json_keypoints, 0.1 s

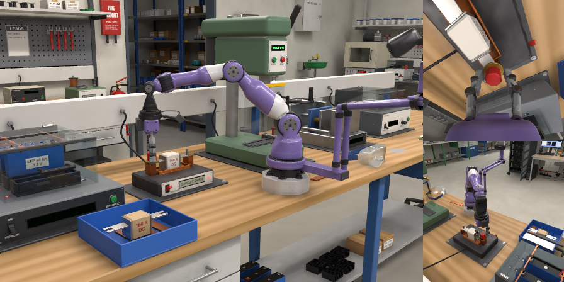R 321 -265 108, 0 0 -100, 46 89 0, 41. Camera 1073 833 447, -66 -72 -22, -74 67 0
{"arm": {"points": [320.5, -265.8, 227.6, 306.5, -292.1, 107.4, 334.5, -238.4, 107.7]}}

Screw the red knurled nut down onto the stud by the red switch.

{"arm": {"points": [320.3, -265.5, 229.7, 314.8, -295.0, 109.6, 326.2, -235.6, 109.7]}}
